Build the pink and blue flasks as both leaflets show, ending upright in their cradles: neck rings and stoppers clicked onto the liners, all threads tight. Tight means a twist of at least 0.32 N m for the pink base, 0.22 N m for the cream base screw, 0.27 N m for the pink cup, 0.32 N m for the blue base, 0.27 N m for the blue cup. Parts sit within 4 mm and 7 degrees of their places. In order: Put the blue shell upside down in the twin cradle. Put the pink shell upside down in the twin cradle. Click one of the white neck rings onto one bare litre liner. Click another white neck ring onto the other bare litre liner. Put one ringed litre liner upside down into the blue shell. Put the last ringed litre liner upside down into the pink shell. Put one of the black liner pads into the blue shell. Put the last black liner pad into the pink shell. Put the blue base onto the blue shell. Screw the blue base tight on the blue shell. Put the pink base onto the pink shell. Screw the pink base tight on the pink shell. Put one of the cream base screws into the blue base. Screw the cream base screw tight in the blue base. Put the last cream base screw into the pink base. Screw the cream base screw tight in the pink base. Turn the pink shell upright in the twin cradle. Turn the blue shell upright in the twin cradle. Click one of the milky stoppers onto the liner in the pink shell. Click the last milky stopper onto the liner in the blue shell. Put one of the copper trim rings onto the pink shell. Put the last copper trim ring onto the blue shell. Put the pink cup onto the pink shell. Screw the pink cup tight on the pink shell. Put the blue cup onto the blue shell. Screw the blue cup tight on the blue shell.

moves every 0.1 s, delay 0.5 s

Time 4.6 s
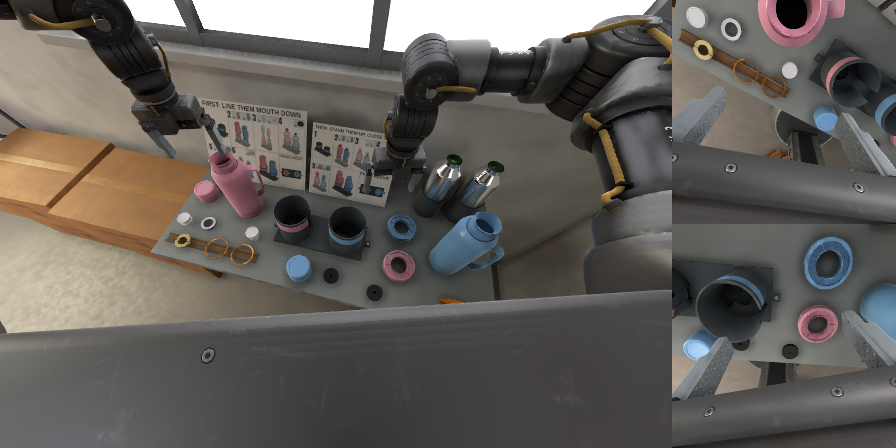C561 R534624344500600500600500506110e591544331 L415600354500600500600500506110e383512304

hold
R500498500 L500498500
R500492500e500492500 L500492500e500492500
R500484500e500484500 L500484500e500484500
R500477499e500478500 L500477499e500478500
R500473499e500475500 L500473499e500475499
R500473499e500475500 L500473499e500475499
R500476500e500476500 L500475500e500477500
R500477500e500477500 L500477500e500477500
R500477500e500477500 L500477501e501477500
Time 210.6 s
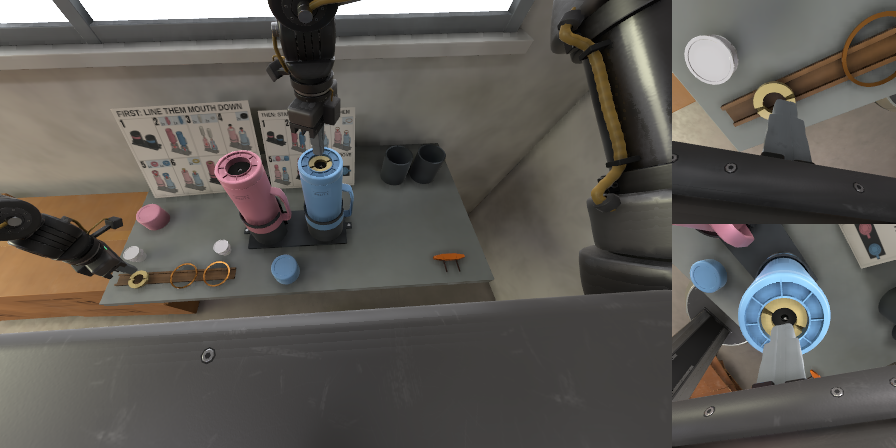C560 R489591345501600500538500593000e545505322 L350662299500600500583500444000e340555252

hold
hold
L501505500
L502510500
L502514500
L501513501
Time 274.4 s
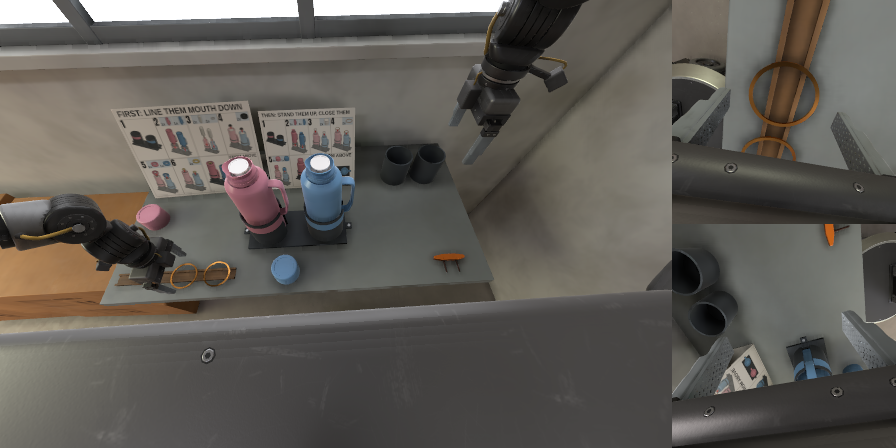C561 R567589349500600500499500400110e610502307 L381666300500600500494500600102e345560267

L500512500
hold
L500500500
L500499499500500500460
L500500500500500500460
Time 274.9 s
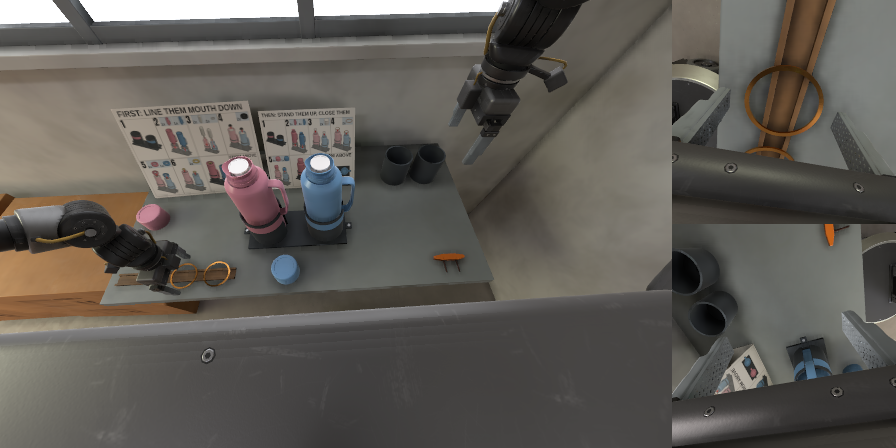C561 R567589349500600500499500400110e610502307 L381673300500600500494500600102e346562269

L500500500500500500460
hold
L500499500500500500460
L500500500500500500490
L500500500500500500490
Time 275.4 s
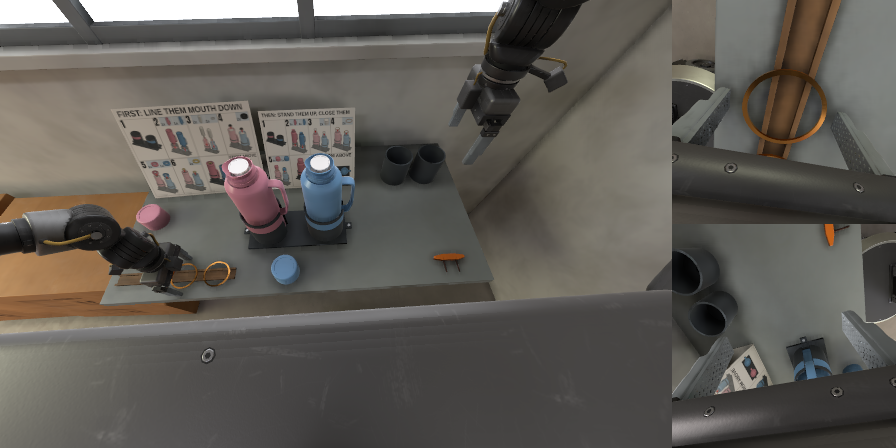C561 R567589349500600500499500400110e610502307 L381675300500600500494500600102e346564270

L500500500500500500490
hold
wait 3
L500491500
L500479500
L501463500
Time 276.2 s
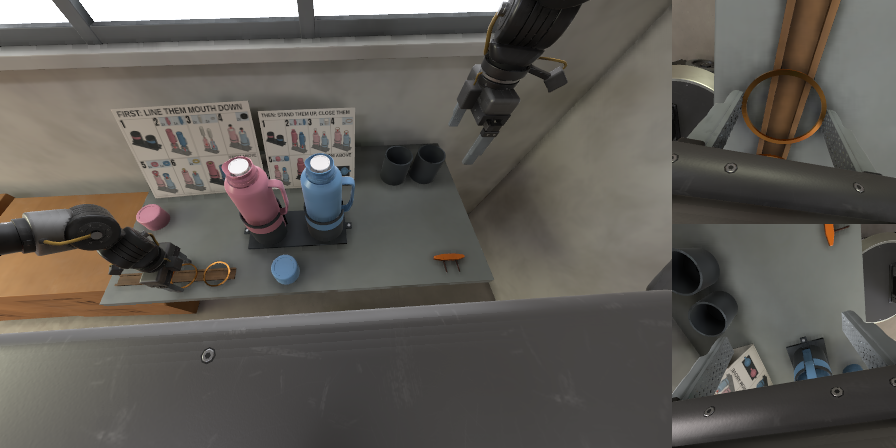C561 R567589349500600500499500400110e610502307 L381675300500600500494500600079e346564270

L502451500500501500500
L507446504500504500500
L514446509499506500500e500475506
L519448513499509500500
L523448516499511501500
L525449517499511501500e512470526
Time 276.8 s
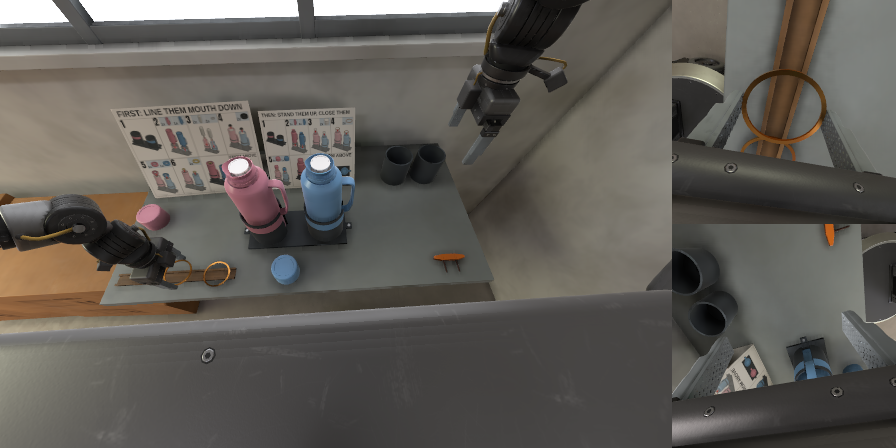C561 R567589349500600500499500400110e610502307 L381664300500600500494500600079e345560267

L525449517499511500500e514459525
L525448516499512500500e517454523
L525448516500512500500e520450519
L525449516500511500500e521454516
L525449517499511500500e522454513
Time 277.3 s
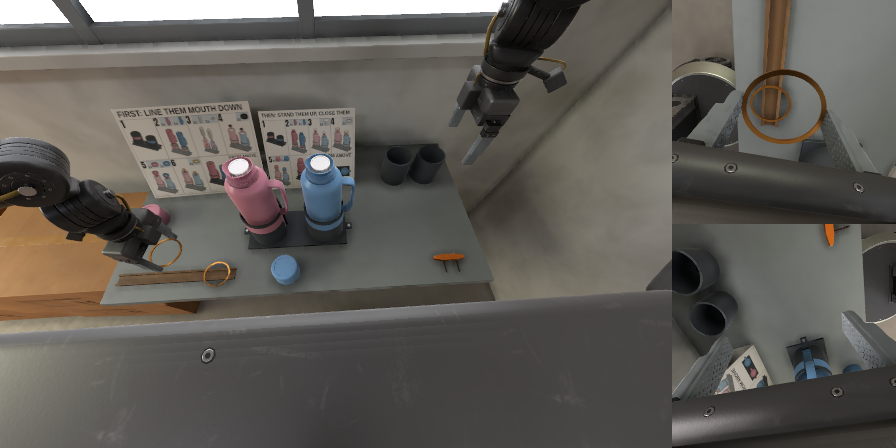C561 R567589349500600500499500400110e610502307 L389637306500600501508499600079e345548268

L525451517499511500500e526455512
L526452519500512500500e527458511
L532457522500513500500e530465516
L538467525500513500500e536469521
L544483529500513500500e542477529
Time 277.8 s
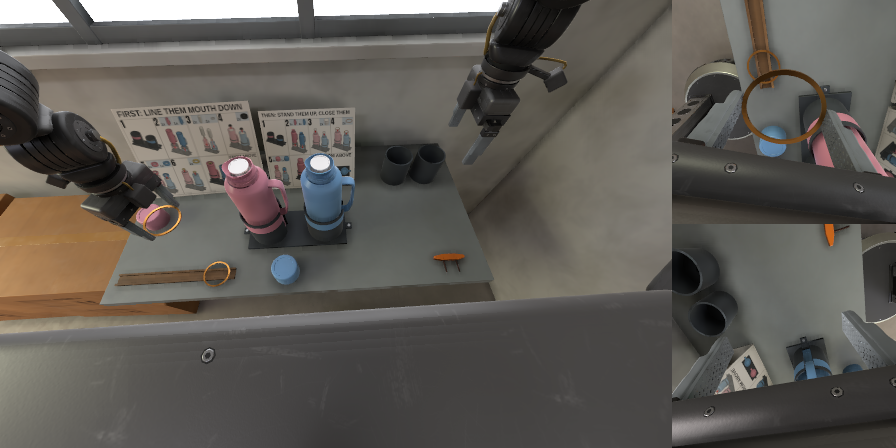C561 R567589349500600500499500400110e610502307 L402610314500600500528500596079e354526279

L547496532500513500500e544488534
L547508532500512499500e543499537
L545513531500511499500
L535513524501509499500
L525510517501507500500
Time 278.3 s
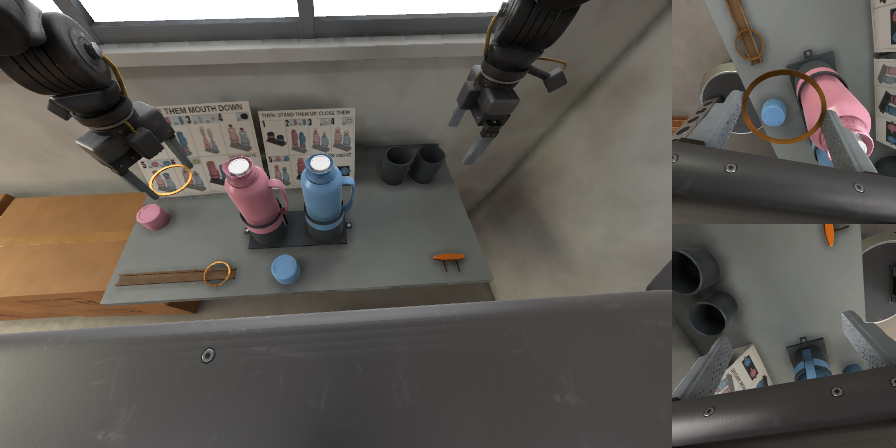C560 R567589349500600500499500400110e610502307 L418589325500600500548500588079e369506287

L513505509
L505502503
hold
hold
L499500500
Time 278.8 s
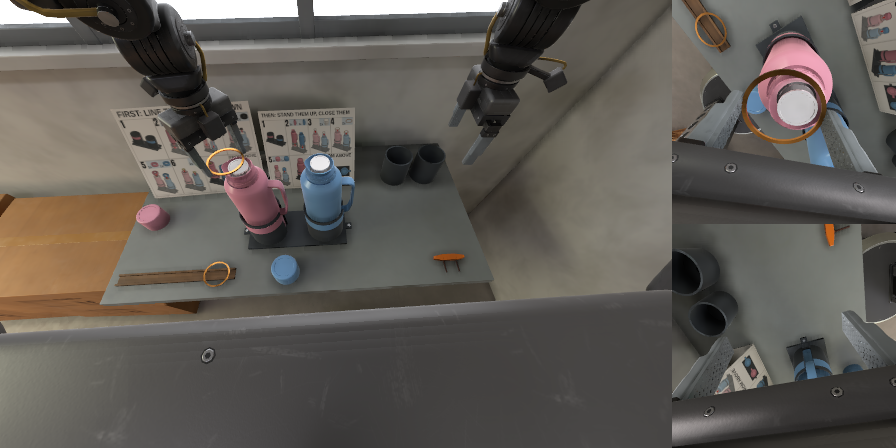C561 R567589349500600500499500400110e610502307 L440593340500600499564500577079e391504304

hold
L500502500
L500505500
L500507500
L501508500
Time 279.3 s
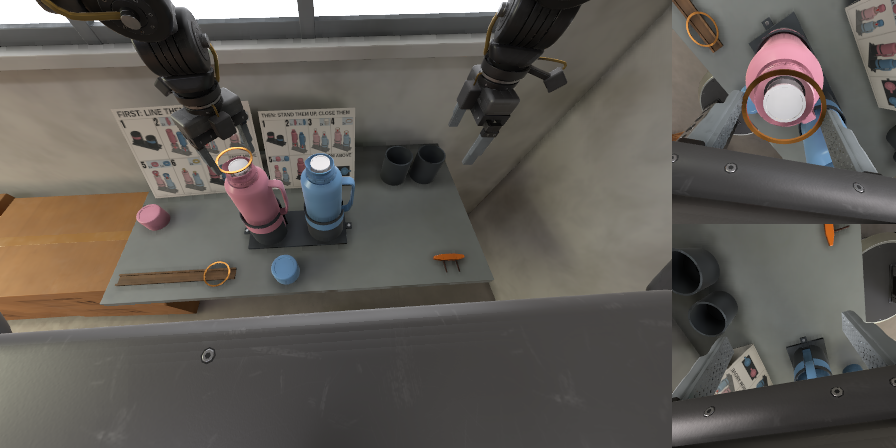C561 R567589349500600500499500400110e610502307 L442594341500600500566500575079e395505307

L501508499
L500507499
L500507499
L500507500
L500507500499500498500
L499506500496500495500
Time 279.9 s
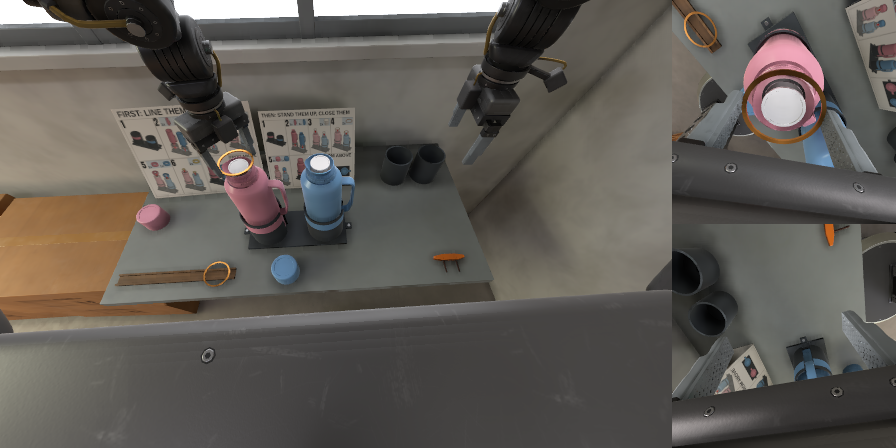C561 R567589349500600500499500400110e610502307 L442597342500600500566500576079e395506308

L499505500495500494500
L499504501495500494500
L500503500496500496500
L502502499
L503500498
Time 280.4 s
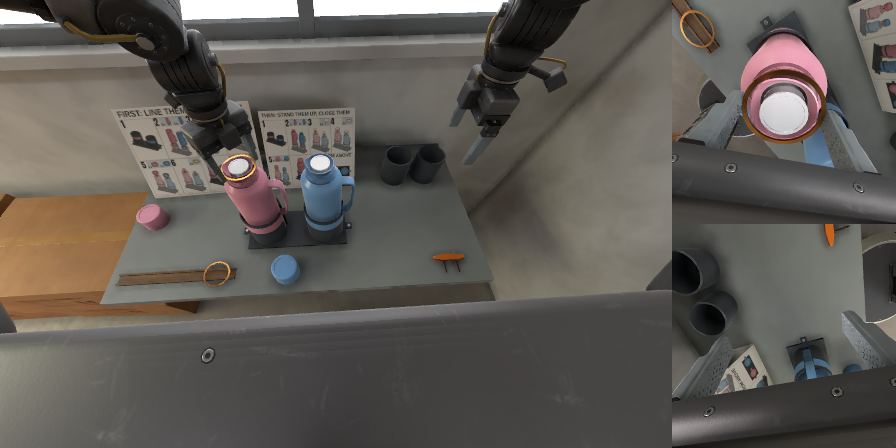C561 R567589349500600500499500400110e610502307 L442601341501600500566500576079e394509309

L503499498
L501500498501500501500
L501501499503500503500
L501502499505500505500
L501503500506500506500
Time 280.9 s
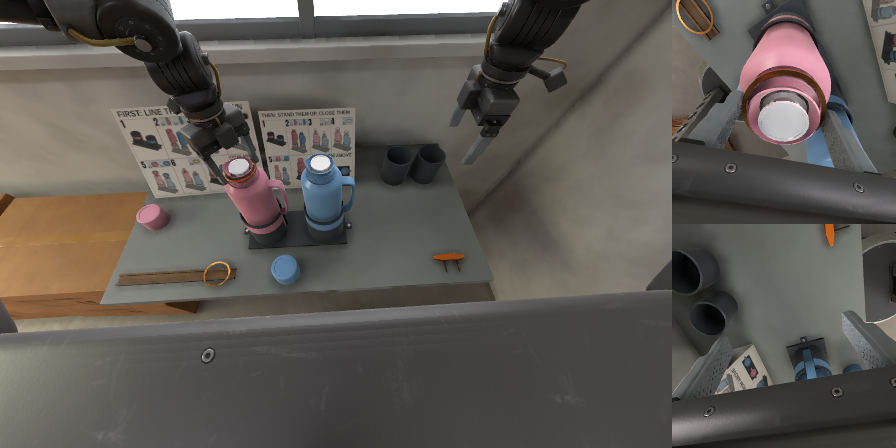C561 R567589349500600500499500400110e610502307 L443603341509599492566500576079e391513309

L500503500504500504500
L499504500
L499503500500500500500
L499502500
hold
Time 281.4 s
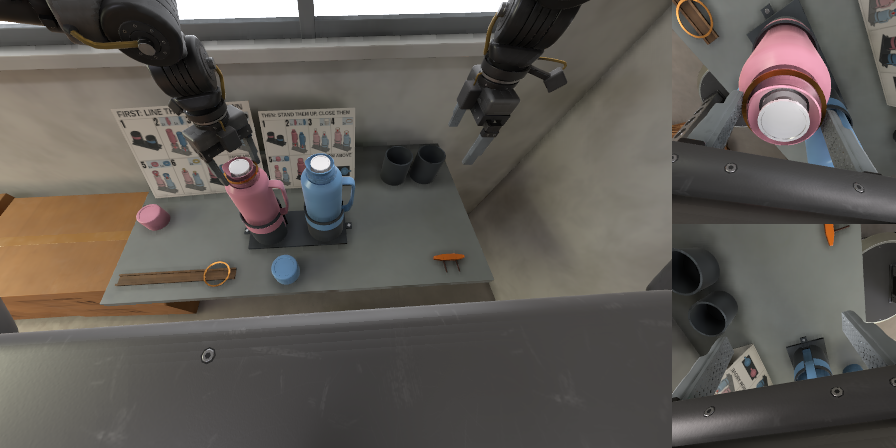C561 R567589349500600500499500400110e610502307 L443603341504600496565500576079e393511310

hold
hold
L500500500
hold
L500502500
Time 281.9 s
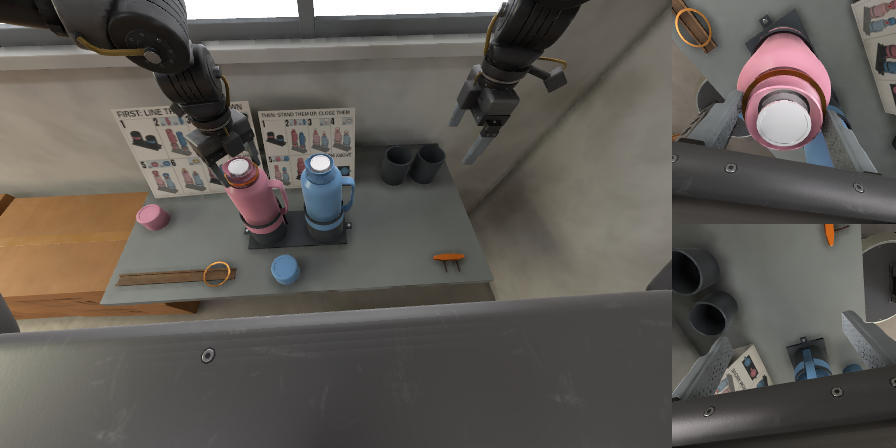C561 R567589349500600500499500400110e610502307 L443604341501600500565500576079e394511310

L500505500
L500506500
L500506500500500500521
hold
hold
L500500500
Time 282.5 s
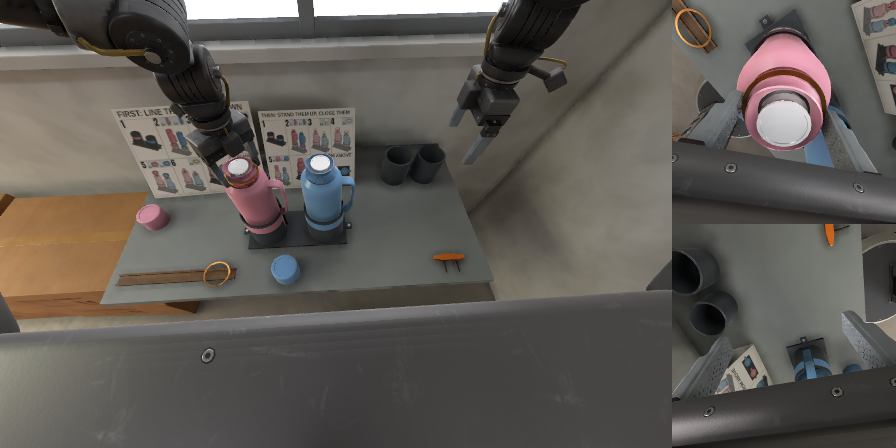C561 R567589349500600500499500400110e610502307 L443605341501600500565500576079e394512310

hold
hold
hold
hold
L500491500
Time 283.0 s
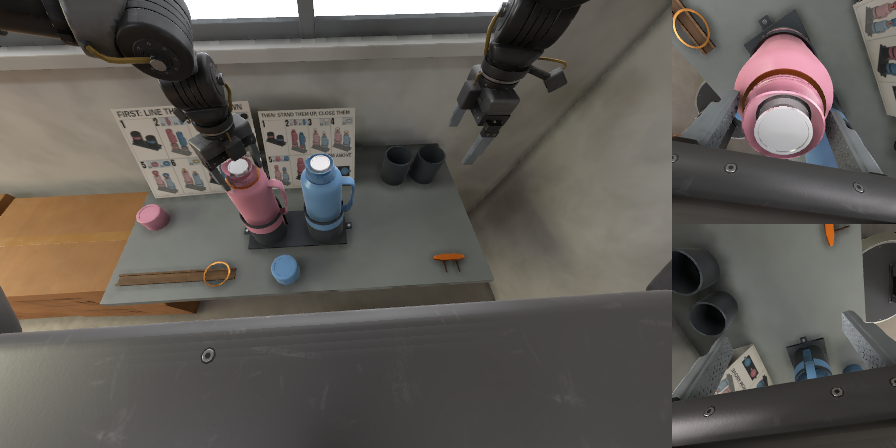C561 R567589349500600500499500400110e610502307 L443607341501600500565500576093e394513311

L499480498500500500503
L493469492500499500500e494479485
L486465484500498500500e486475477
L476466474500496500500
L469472466500495500500
L464481462500494500500
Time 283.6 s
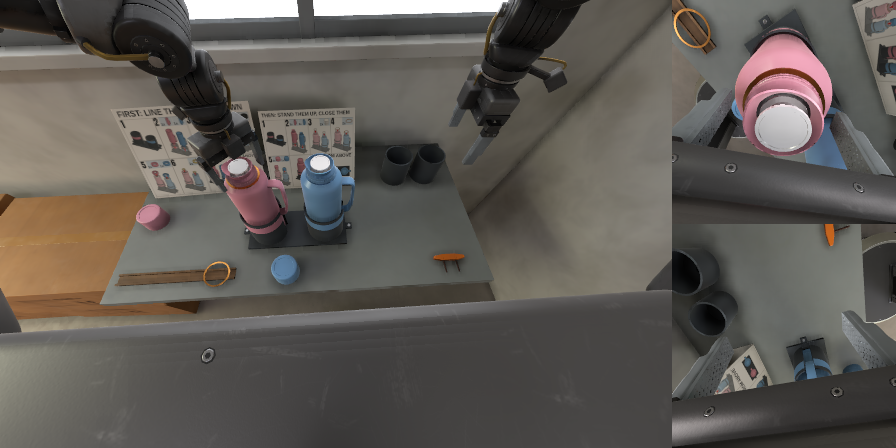C561 R567589349500600500499500400110e610502307 L442605341501600500565500576100e394513311

L463490461500494500500
L466503463499494500500
L470516466499494501500
L478534475499494501500e478521491
L486548485499494500500e486527504
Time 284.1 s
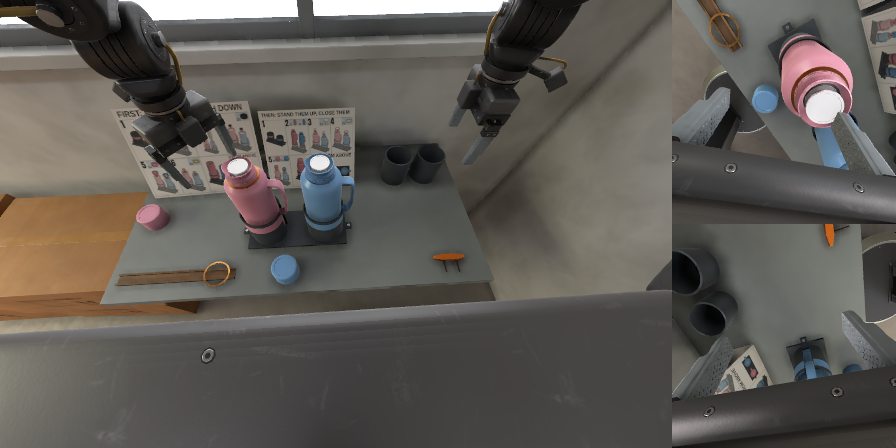C561 R567589349500600500499500400110e610502307 L432589330501600501561499579103e384502298

L491554490499494500500
L491555491500494500500
L491554491500494500500
L491555490500494500500
L491554490501494500500
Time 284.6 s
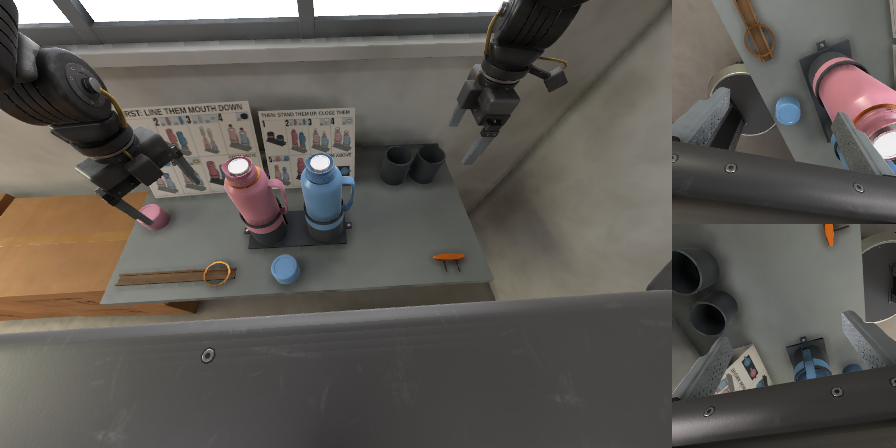C560 R567588349500600500499500400110e610502308 L417597314500600500552500585103e367507285

L491554490501494500500e490546503
L491554490500495500500e489552499
L491554490500495500500e491552497
L491554490501494500500
L491552490501494500500
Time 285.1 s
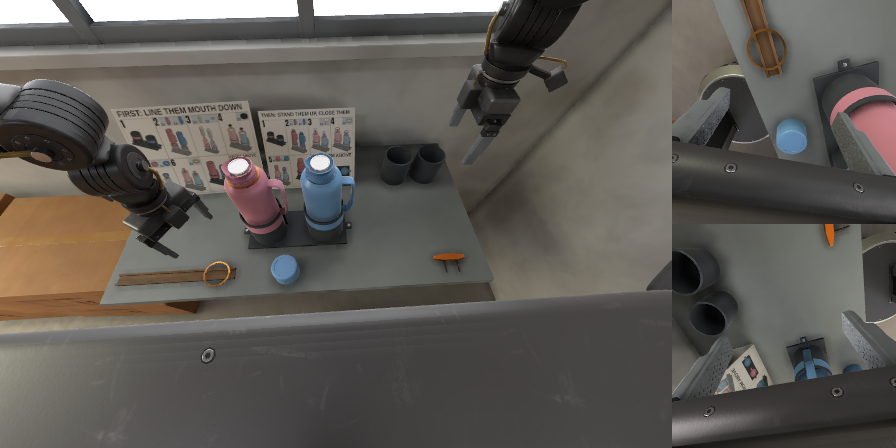C560 R567588349500600500499500400110e610502307 L413625309500600499543500590103e362526291

L493546491500495500500
L494536494500496500500
L497520497
L499507499
L500500500
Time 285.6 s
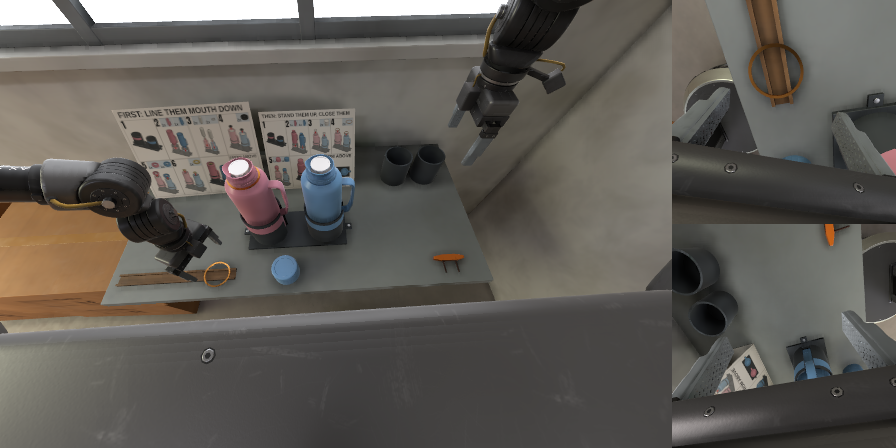C561 R567589349500600500499500400110e610502307 L408655304500600500533500594103e358551291

hold
L500501500
L501508500
L501515500
L500519499
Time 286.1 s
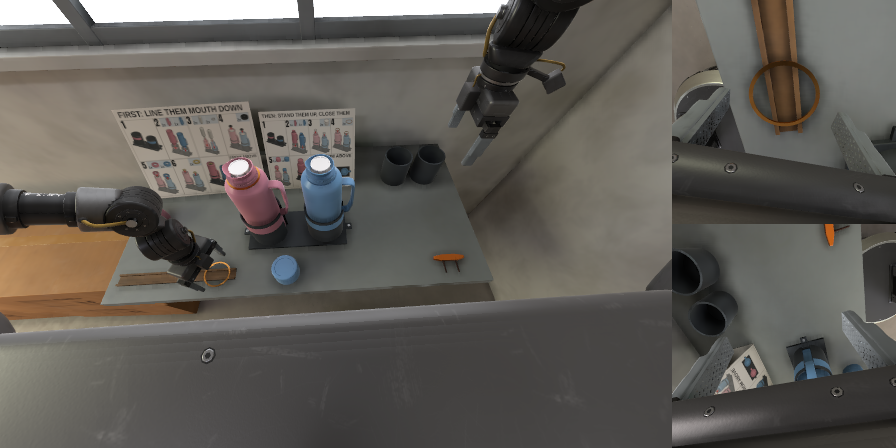C561 R567589349500600500499500400110e610502307 L406667302500600500529500596103e357562289

L500518500501500500500
L499512500
hold
hold
L500499500500500500460
